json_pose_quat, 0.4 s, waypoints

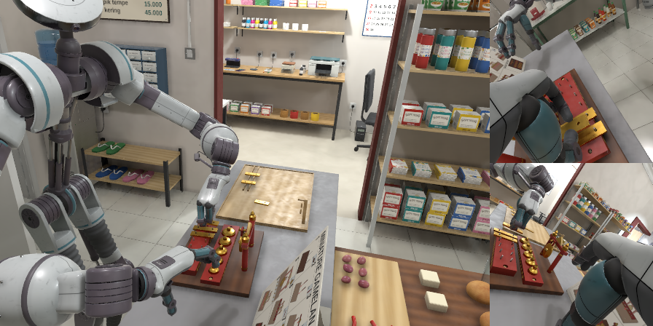R 620 -355 994, 22 43 -87, 37 79 48, 119, tips 21 -14 152, 30 130 154, 6 130 154. L 526 -17 936, -4 -1 -100, -8 100 -1, 7, tips 24 -37 134, 27 -73 136, 9 -55 79. Base. Camera 909 -969 1620, -24 88 -41, 96 28 4
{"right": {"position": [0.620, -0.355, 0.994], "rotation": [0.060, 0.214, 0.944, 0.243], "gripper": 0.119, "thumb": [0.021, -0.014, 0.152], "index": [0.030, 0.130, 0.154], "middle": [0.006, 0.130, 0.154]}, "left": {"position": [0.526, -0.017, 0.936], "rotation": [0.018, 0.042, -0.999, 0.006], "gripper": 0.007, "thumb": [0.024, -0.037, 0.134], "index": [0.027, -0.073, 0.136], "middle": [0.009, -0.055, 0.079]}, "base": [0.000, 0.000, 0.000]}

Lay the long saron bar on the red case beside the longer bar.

{"right": {"middle": [0.006, 0.130, 0.155]}, "left": {"position": [0.523, -0.072, 0.930], "rotation": [0.018, 0.047, -0.999, 0.005], "gripper": 0.000, "thumb": [0.025, -0.045, 0.130], "index": [0.028, -0.066, 0.132]}}
